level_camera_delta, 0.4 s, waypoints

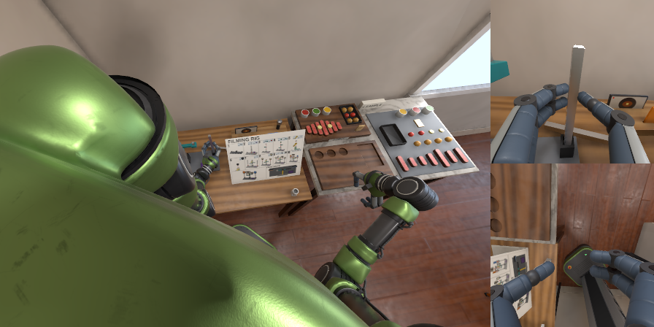R 465 709 209, 8 100 1, 32 -2 -95, 46, tips 0 -32 129, 12 31 131, -12 31 131. L -198 887 552, -6 0 100, 100 0 6, 12, tips 0 16 145, 12 -13 146, -12 -13 146. Base. Camera 1029, 0 90 43, 100 0 0

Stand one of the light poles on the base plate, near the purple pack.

R500500500500500500501t500499500i500500500m500499500 L503496469500500500532t500516500i500483500m500482500 B500500500
